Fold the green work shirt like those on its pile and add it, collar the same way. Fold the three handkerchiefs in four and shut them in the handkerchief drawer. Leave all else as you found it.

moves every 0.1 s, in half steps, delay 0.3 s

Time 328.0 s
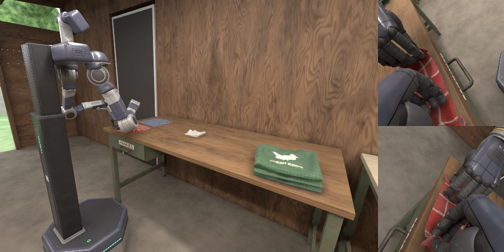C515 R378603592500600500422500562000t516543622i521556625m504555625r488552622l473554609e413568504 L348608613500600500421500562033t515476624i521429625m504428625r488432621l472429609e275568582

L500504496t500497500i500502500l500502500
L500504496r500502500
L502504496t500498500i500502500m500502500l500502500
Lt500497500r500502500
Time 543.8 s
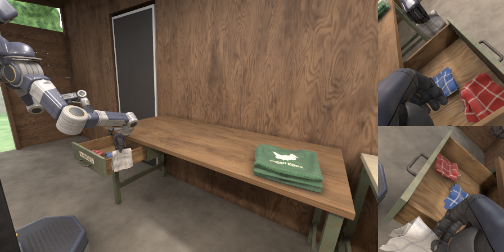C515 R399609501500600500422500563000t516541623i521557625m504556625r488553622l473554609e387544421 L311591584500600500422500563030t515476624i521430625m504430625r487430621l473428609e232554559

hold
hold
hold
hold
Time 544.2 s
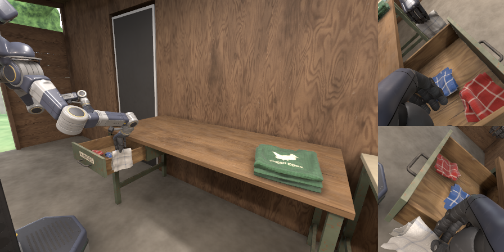C515 R399609501500600500422500563000t516541623i521557625m504556625r488553622l473554609e387544421 L311591584500600500422500563030t515476624i521430625m504430625r487430621l473428609e232554559

hold
hold
R492506506
R484514511
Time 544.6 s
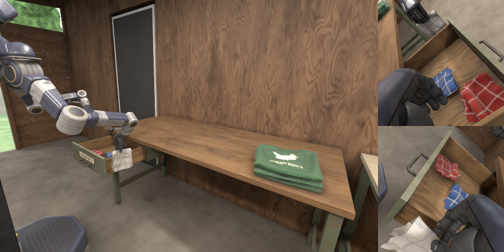C515 R399609501500600500422500563000t516541623i521557625m504556625r488553622l473554609e387544421 L311591584500600500422500563030t515476624i521430625m504430625r487430621l473428609e232554559

R481516515
R481514515
R481514515
R481514515
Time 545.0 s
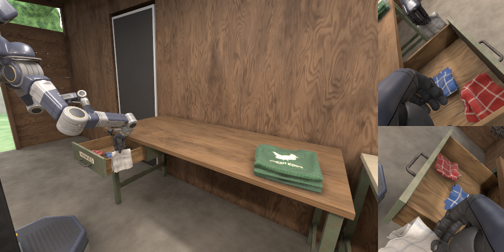C515 R397612503500600500422500563000t516541623i521557625m504556625r488553622l473554609e386545423 L311591584500600500422500563030t515476624i521430625m504430625r487430621l473428609e232554559

R481512515
R481508515
R479506517e503500514
R477506517
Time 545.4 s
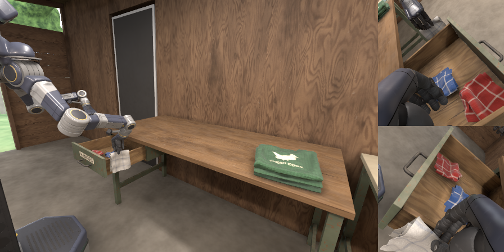C515 R392616507500600500422500563000t516541623i521557625m504556625r488553622l473554609e385547425 L311591584500600500422500563030t515476624i521430625m504430625r487430621l473428609e232554559

R477506517
R477506517
R477504515
R477506515
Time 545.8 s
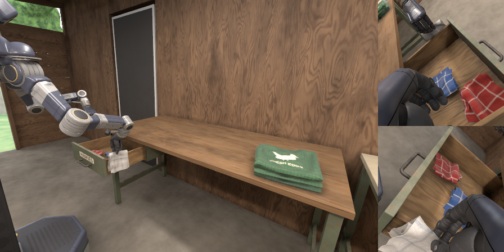C515 R388617511500600500422500563000t516541623i521557625m504556625r488553622l473554609e385548428 L311591584500600500422500563030t515476624i521430625m504430625r487430621l473428609e232554559

R477508515498500498500
R477510517
R477510517498500496500
R475512515496500494500
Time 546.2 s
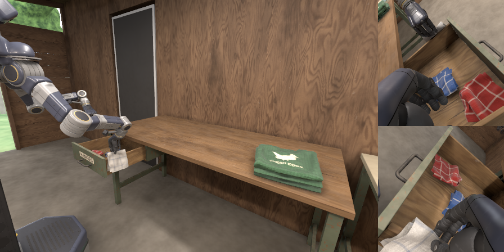C515 R383619515501600499422501563000t516541623i521557625m504556625r488553622l473554609e385549430 L311591584500600500422500563030t515476624i521430625m504430625r487430621l473428609e232554559

R475512513496500494500e505498520
R475514515496500494500e507498522
R477516515496500494500
R475516515494500494500
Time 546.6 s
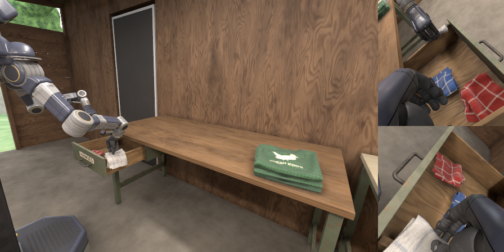C515 R379622518504600497422505563000t516541623i521557625m504556625r488553622l473554609e385550434 L311591584500600500422500563030t515476624i521430625m504430625r487430621l473428609e232554559

R477516515494500492500
R477518513494500492500
R475520513494500492500
R475520515492500490500
